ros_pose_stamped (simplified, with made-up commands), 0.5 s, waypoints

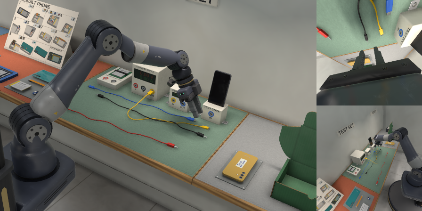R 528 -422 100, -3 -49 -87, 100 -7 0, 30. Base. Camera -783 -755 910, 80 31 -51, 39 -92 7
pose: {position: {x: 0.5285, y: -0.4222, z: 0.0997}, orientation: {x: 0.706, y: 0.661, z: -0.185, w: 0.174}}
gripper: {position: 0.0296}
base: {forward: 0.0000, left: 0.0000, turn_left: 0.000}

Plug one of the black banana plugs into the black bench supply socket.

pose: {position: {x: 0.5229, y: -0.4404, z: 0.0637}, orientation: {x: 0.744, y: 0.617, z: -0.196, w: 0.166}}
base: {forward: 0.0002, left: 0.0000, turn_left: 0.000}
